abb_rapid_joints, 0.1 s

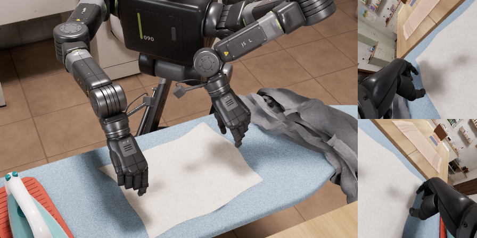R joints 106 -9 -88 41 92 -58 -4, 646 152 932, 6 -4 -100, 60 80 0, 29, tips 15 16 124, 15 77 125, 6 44 74, -10 40 66, -22 39 60. L joints -21 135 32 129 86 -86 115, 404 329 933, -14 10 -98, -60 -80 0, 29, tips 15 -16 125, 15 -77 125, 7 -44 74, -10 -40 66, -21 -39 60. Torso joints 188. Camera 1345 516 1893, -68 -25 -69, -35 94 2
T_ROB_R: MoveAbsJ [105.7,-9.0,-88.4,40.6,92.4,-57.9,-4.3], vmax, fine, tool0;
T_ROB_R: g_MoveTo 29.4;
T_ROB_R: Set_thumb [14.8,16.0,124.4];
T_ROB_R: Set_index [15.3,77.2,125.3];
T_ROB_R: Set_middle [6.3,43.5,74.5];
T_ROB_R: Set_ring [-9.9,40.5,65.8];
T_ROB_R: Set_little [-21.5,39.2,59.6];
T_ROB_L: MoveAbsJ [-20.7,134.9,31.9,128.7,86.5,-86.2,114.6], vmax, fine, tool0;
T_ROB_L: g_MoveTo 29.3;
T_ROB_L: Set_thumb [14.9,-16.1,124.5];
T_ROB_L: Set_index [15.0,-77.2,125.2];
T_ROB_L: Set_middle [6.5,-43.5,74.1];
T_ROB_L: Set_ring [-9.9,-40.2,66.1];
T_ROB_L: Set_little [-21.5,-39.3,59.7];
Set_torso [187.9];

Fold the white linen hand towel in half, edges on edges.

T_ROB_R: MoveAbsJ [104.0,-8.3,-89.4,42.0,91.4,-56.1,-3.5], vmax, fine, tool0;
T_ROB_R: g_MoveTo 29.5;
T_ROB_R: Set_thumb [15.0,16.5,124.5];
T_ROB_R: Set_index [15.3,77.4,125.3];
T_ROB_R: Set_middle [6.3,43.6,74.7];
T_ROB_R: Set_ring [-9.4,40.1,65.8];
T_ROB_R: Set_little [-21.3,39.2,60.2];
T_ROB_L: MoveAbsJ [-25.6,133.9,33.8,129.5,82.7,-87.3,117.7], vmax, fine, tool0;
T_ROB_L: g_MoveTo 29.2;
T_ROB_L: Set_thumb [15.0,-15.9,124.5];
T_ROB_L: Set_index [15.4,-78.0,125.3];
T_ROB_L: Set_middle [6.5,-43.5,74.2];
T_ROB_L: Set_ring [-10.0,-40.0,66.7];
T_ROB_L: Set_little [-21.3,-39.4,59.7];
